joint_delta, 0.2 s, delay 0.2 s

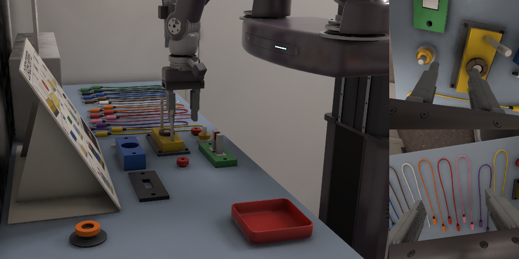R joints 52 7 32 118 0 23 -52, 234 -413 1059, 0 0 -100, 0 100 0, 94. L joints -54 44 29 85 1 22 -39, 296 -142 923, 0 0 -100, 100 -5 0, 48. Torso joints 837. Base. Camera 671 1015 1264, -32 -90 -29, -94 33 1

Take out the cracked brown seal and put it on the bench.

L541573474423493531466500 B500500500
